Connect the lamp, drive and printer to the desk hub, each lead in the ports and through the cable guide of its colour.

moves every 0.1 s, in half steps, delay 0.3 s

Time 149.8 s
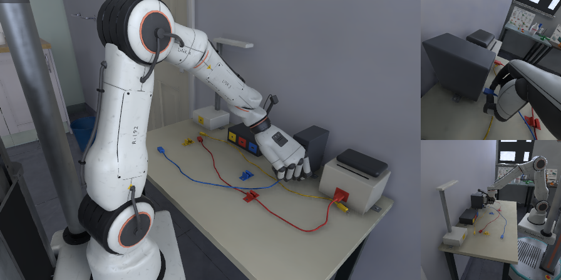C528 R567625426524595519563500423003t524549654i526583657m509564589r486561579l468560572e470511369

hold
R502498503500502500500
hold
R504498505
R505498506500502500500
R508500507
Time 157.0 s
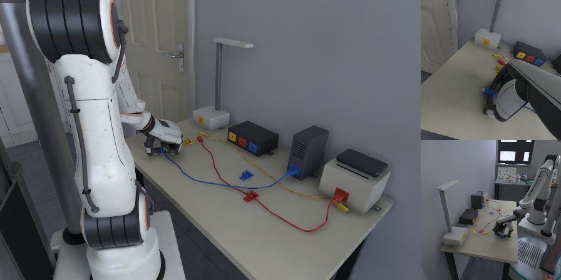C528 R457630470483595525583500556006t525547654i525586656m509562605r486557594l470555585e455508350

Rt500502498i500497498m500500497r500501497l500501497
Rt501505498i501495497m500499495r500500496l501500496
Rt501506498i501494497r500500496l501501496
Rt500507498i501493498m500500495r500500496l501501496
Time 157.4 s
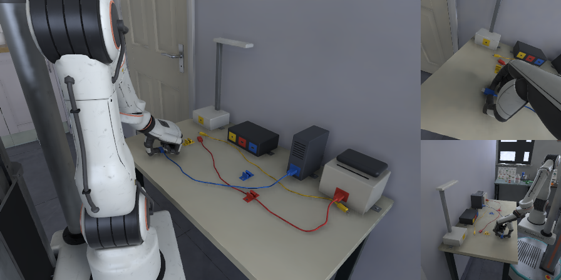C528 R457631470483595525583500556005t525547654i526583656m509562604r486557593l470556584e455508350

Rm500500495r500500496l501501496
Rm500500496r500501496
Rt500507498m500500496r500501496l500501497
Rm500500496r499501496l500501497
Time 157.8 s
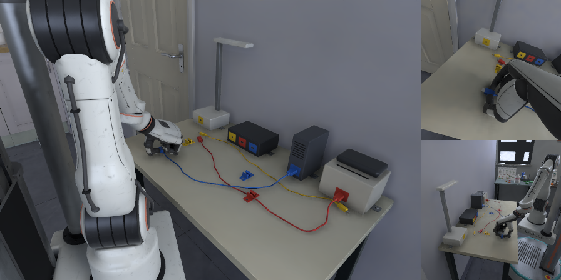C528 R457631470483595525583500556003t525548653i526582656m509561597r486557587l470557578e455508350

R500500497m500500496r499501496l500501497
R502490499m500501497l500501497
R505478496500502500500
R519466492501512502500t501505499i501495498m500502498r500502498l500501498
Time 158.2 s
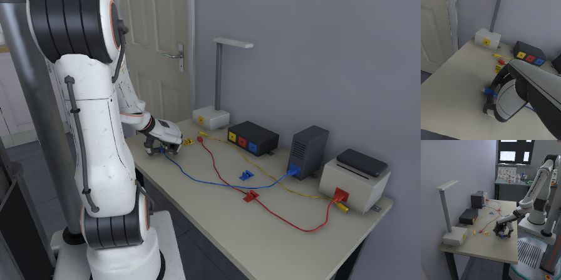C528 R457631470483595525583500556003t525548653i526582656m509561592r486558582l470558575e455508350

R537460489500524500500t501502500i501497499
R562466482500540500500t501503499m500501500r500502500l501500500
R583476476500554500500t500504499i500496498m500501500r499502500l500500501
R597484472500562500500t500505498i500495497
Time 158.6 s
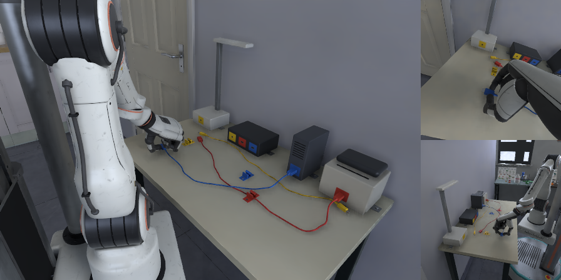C528 R461624468485595527588500548004t525548654i526582657m509563590r486560580l469560572e456508346

R602488474499564498500t501506498i501494497
R603494473498566497500t501507498l501500499
R605496472498568497500t501508497i501493496r500500499
R606500470499568498500t501507497
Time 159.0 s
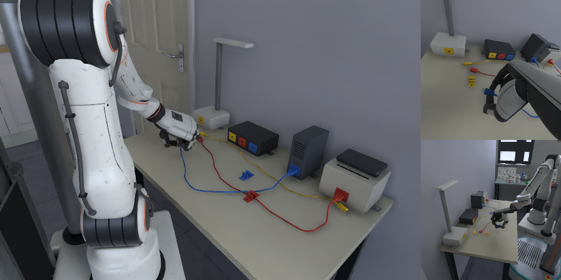C528 R481620463496595531600501507005t524548654i526582656m509564589r485561580l468560573e455508348

R605502472500566497500
R602506474499564496500m500500499
R596506476498560497500
R582508479498552497500
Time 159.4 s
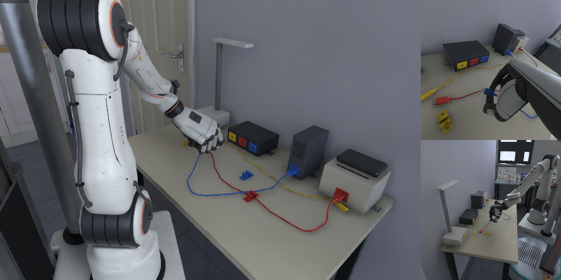C528 R504620458511595529591502459004t525548654i526582656m509564589r485561579l469559572e456508359

R563506484498540497500
R541504488500528497500
R525502493500518497500
R512502496
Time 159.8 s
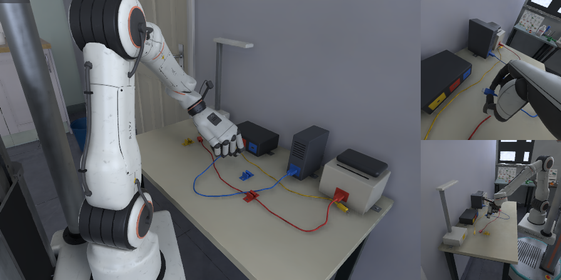C528 R522622453521595521570501429004t525548654i526582656m509564589r485561579l469559572e460510373

Rt500504499i501495498
Rt500502499i500497499
Rm500499501r500500501l501500501
Rm500499502
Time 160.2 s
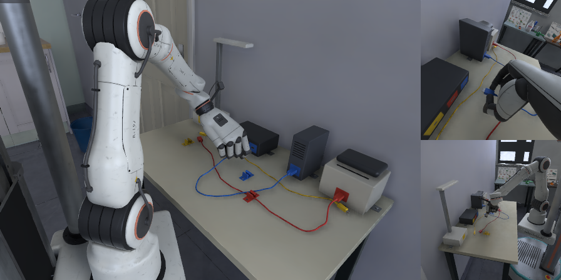C528 R526622452524595520564500423004t525548654i526582656m509564589r485561579l469559572e462511376

Rr500500501l501499502
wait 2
R508500504500502500500t501505498i501495497m500500501
R517502512t501507498i501494497m500501500
R532506525498504501500m500501499r500500499l500501499
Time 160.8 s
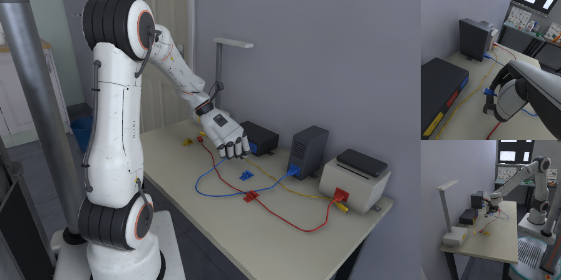C528 R526622452524595520564500423005t525547654i526583657m509563590r486561581l469559574e462511376

R544506534498504501500t501508498i501493497
R542506531t501508497i502492496m500500499
R533502523t501509496i502490495r500501499
R521500514t501511496i502489495
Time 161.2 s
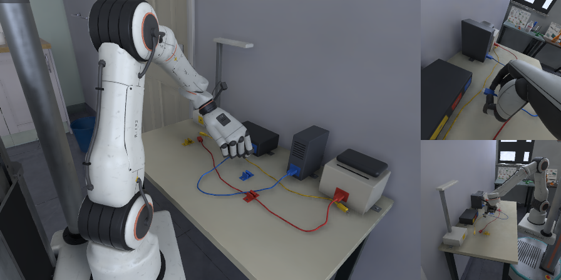C528 R531623456524595518562499422004t525548654i526582656m509564590r486561581l469559573e465514383

R512498509502500499500t501507498i501493497m500500499l500500499
R508498507
R506498505l501500500
R504498502502500499500
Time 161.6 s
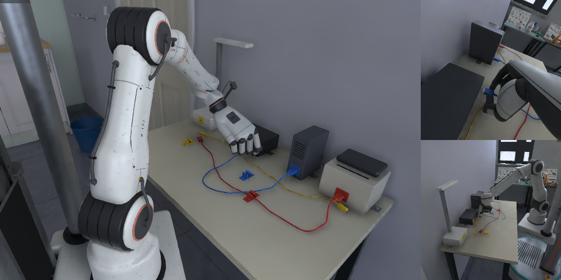C528 R537624461523596518562499421004t525549654i526582656m509564589r486561580l469560573e467516387

Rt501508497i501491496
Rt502510496i502489495
Rt502512495i502488494
Rt502514494i503486493
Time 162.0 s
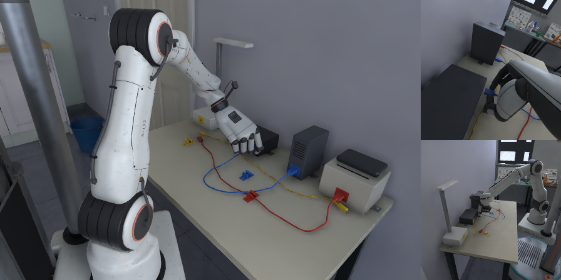C528 R538624462524595518561500421004t524548654i526582657m509564589r486561580l469560572e468516387

Rt502516493i503484491
hold
R501498502
R502500503
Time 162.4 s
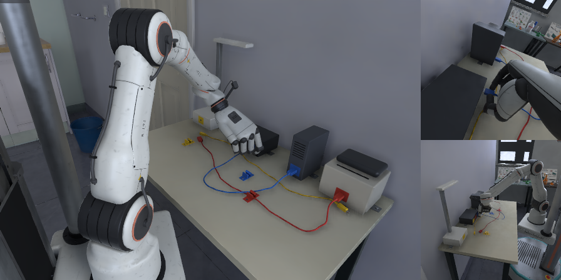C528 R538624462524595518562500421003t524549654i526582657m509564589r486561580l469560572e468516387

R504500505
R505498506
R506498505500500500500
R508498507
R509498508500500500500
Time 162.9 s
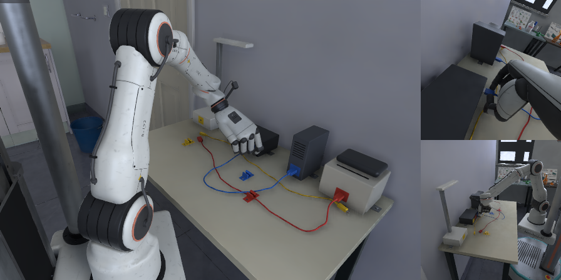C528 R538624462524595518561500421003t524549654i525582657m509564589r486561580l469560572e468517388

R507498509500502500500
R507500509
R509500508
hold
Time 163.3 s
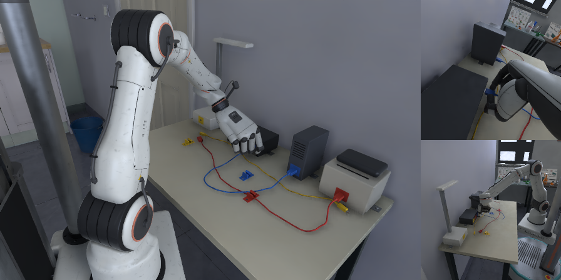C528 R539624463524595518561499420003t522549654i525583657m509564589r486561580l469560572e468517389

Rt505515493
hold
hold
R501498502t503508497i502492496
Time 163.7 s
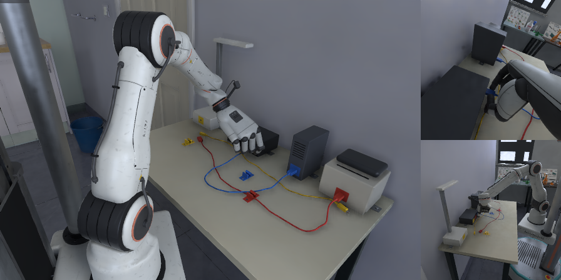C528 R540624464525595518560499420003t522549654i525583657m509564589r486561580l469560572e469518390

R499498498t499500500i500499500
Rt500499500i500501500
Rt500498500i500501500
R499500498t500498500i500502500
Rt500497500i500502500
Rt501496500i499506499m500498506r500497504l501498504
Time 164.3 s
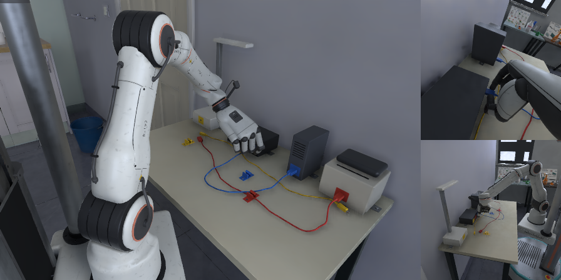C528 R540624464525595518560499420005t522548654i525584657m509564589r486561580l469560572e469517389

Rt501498500i499505499m500497510r500498504l500498504
Rt502499501i500502500m500499512r500497509l501497508
Rm500500509l500499505
Rt501500500m500501506r500500505l500500504
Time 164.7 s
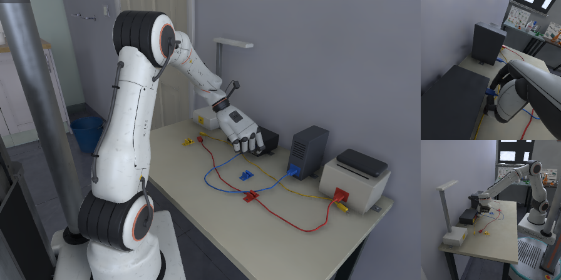C528 R539625464524595518560499420011t523544654i525589656m509562592r486560582l469558574e469518390

Rr500500503l501500502
Rr500500503l501500502
Rm499500501r500500503l501500502
R498492497t500499500i499501500r500499502l500500502
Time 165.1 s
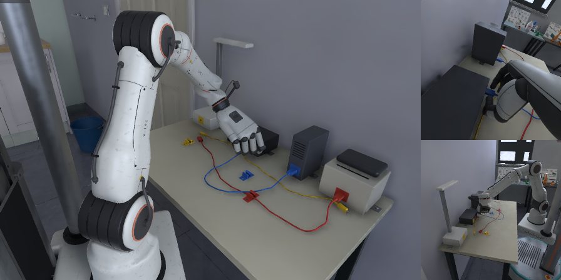C528 R539625464524595518560499420011t524544655i525590657m509562604r486558590l469557581e469518389

R496482495m500500501l500499502
R489472489
R476466478500496500500
R455474462502492499500l501500500
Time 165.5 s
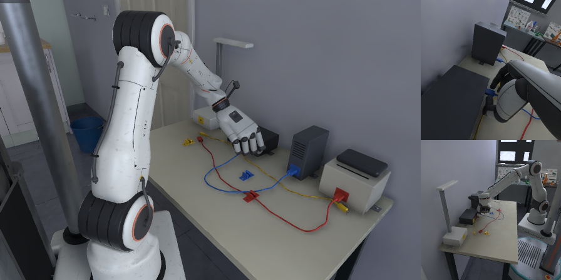C528 R539624463524595518560499420012t524543654i525590657m509562605r486557593l469556584e468517389

R433492440502486499500
R418506427502482499500
R410510423502480499500
R410510423502480499500
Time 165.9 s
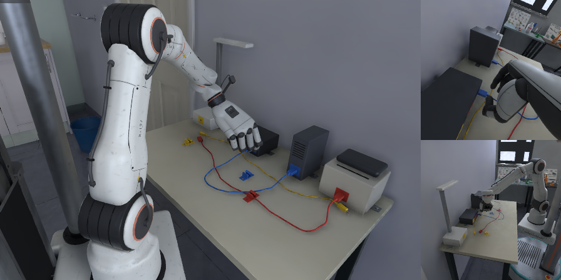C528 R532618457524595520564500423013t524543654i524591657m509562605r486557594l470555584e462512377

R411510422500480500500
R421510432501484502500
R434510442501486502500
R452506458500490503500
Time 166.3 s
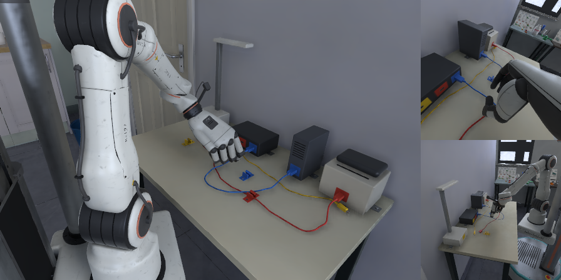C528 R512621441523594525575499434013t524543654i524591657m509562605r486557594l470556584e455508354

R470502475497494502500
R485502487497496502500
hold
hold
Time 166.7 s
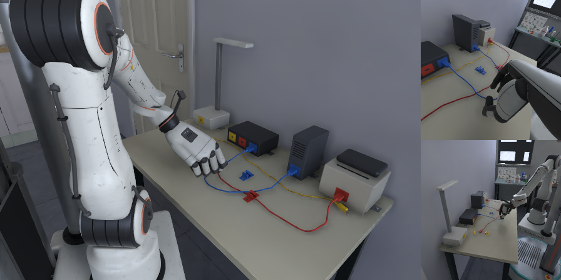C528 R500622431521594528581500441013t524543654i524591657m509562605r486557594l470556584e455508341

hold
hold
hold
hold
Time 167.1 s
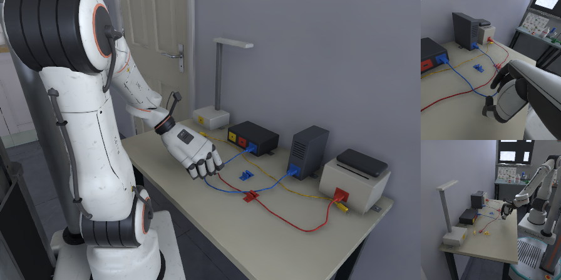C528 R498623430520594528582500442013t524543654i524591657m509562605r486557594l470556584e455508340

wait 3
R505502506t500501500i500499499
R510508513502498499500t501504499i501496498m500500498r500500499l500500499
R516516521500496500500t500502500i500498500m499500500r499500500l500500501
R518522524500494500500t500502499i500498499m499500500l500500499
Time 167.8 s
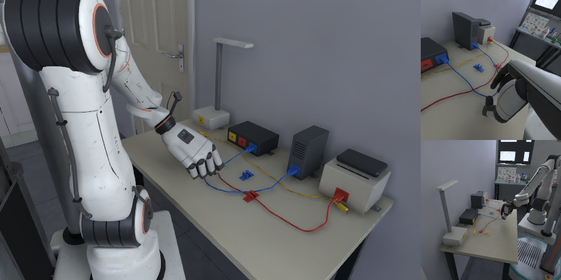C528 R498623430520594527582500442013t524543654i525591657m509562605r486557594l470556584e455508341

R514526517t500506498i501494498m500500497r500501497l500501497
R506524505t500499500i500499500m500500501r500501500l501500500
R502522499t500502499i500496499m500500499r500500499l501500499
R500516497t500498502i500502502m500500503r500500502l500500502
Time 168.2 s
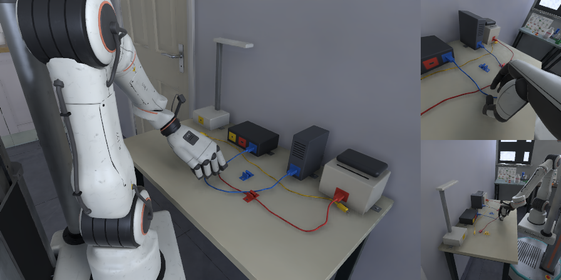C528 R502627435519594528583500445008t525546654i525588656m508562605r485557593l470556584e455508347

R500508497i500501501l500500501
Rt500498502
Ri499502501
Rt499497502
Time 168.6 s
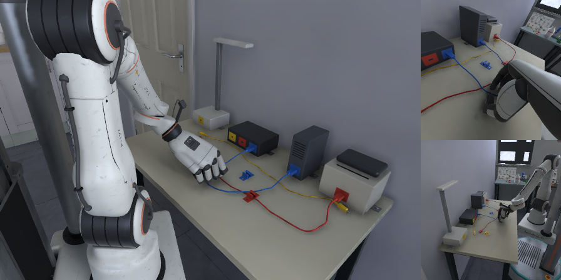C528 R502631435519594528583500445005t525548653i526586656m509561605r486557593l470556584e455508351

Rt500501501i500498501
Rt499504501i500496501
hold
Ri500495500
Rt500503500i501495500
Ri501495500
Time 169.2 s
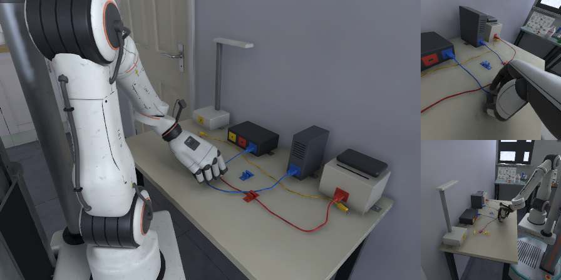C528 R502631435519594528583500445001t525550654i525584657m509561606r486557594l470556584e455508351

Rt500503500i501495500
Ri500495500
Rt499503501i500496500
Rt499503501
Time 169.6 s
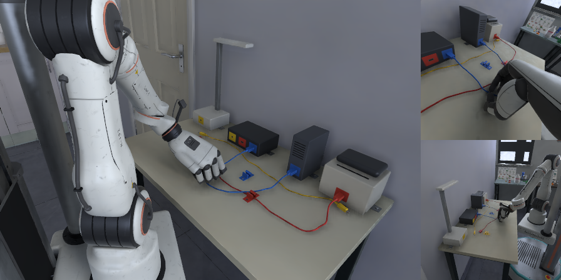C528 R502631435519594528583500445000t525553654i526579657m509561606r486557594l470556584e455508351

Rt499503501i500496500
Rt500504500i501495499
hold
Rt500501499i501498498
Rt500504498i501495497m500500497r500500498l501500498
Rt500507496i501492495m500499495r500500496l501500496
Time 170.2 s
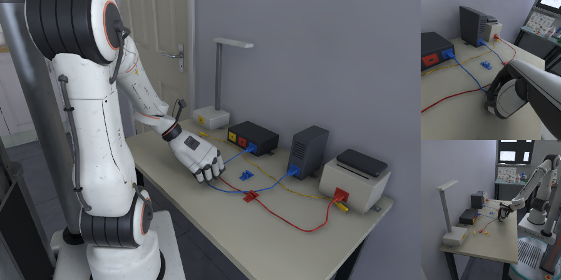C528 R502631435519594528583500445000t525556655i527574657m509561606r486557594l470556584e455508351

Rt500508496i501491495r500500496
Rm500500495r500500496l501501496
Rm500500495r500500496l501501496
Rm500500496r500501496
Rm500500496r500501496l500501497
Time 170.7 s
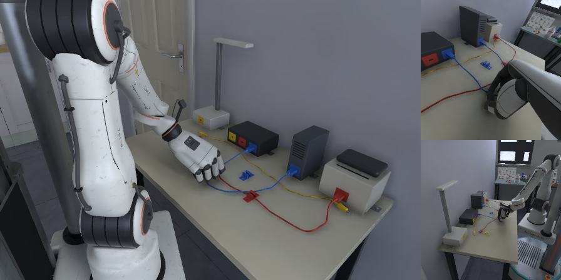C528 R502631435519594528583500445000t525556654i527574657m509561600r486557589l470556580e455508351

R500502497m500500496r500501496l500501497
R500490497m500500496r500501496l500501497
R503478498500498500500m500501496l500501497
R515464496498486501500t500507497i501493496r499502498
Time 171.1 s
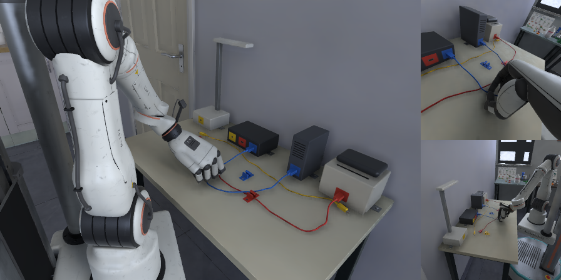C528 R502631435519594528583500445000t525556654i527574657m509561594r486558584l470558575e455508351

R529460492494472502500t500505498i501495497m500502498r499502498l500501499
R546470487491456505500t500504499i501495498m500502499r499502499
R559482484488442504500t500505498i501494497
R565490482488438501500t500506498r500501499
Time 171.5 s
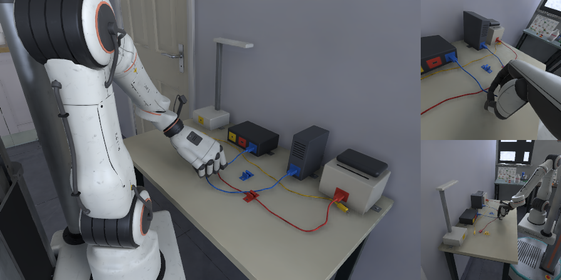C528 R505624434515595528589500454000t525556654i526574657m509563590r486560580l469559573e454508342

R563492484489440499500t500507497i501493496
R555496485489446499500i502492495
R549498487490452497500t501508496i502491495
R543498490495460496500
